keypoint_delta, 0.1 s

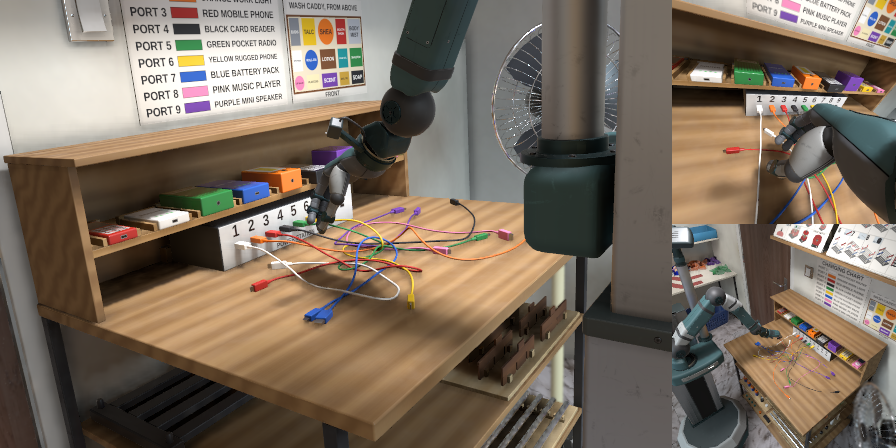R -45 232 923, -47 88 -9, -26 -4 96, 26, tips 15 26 125, 23 68 125, 7 67 125. Base. Camera 1117, -2 25 97, 100 8 0

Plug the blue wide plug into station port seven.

R480499460546518505521511505t500500500i500500500m500500500 B500500500
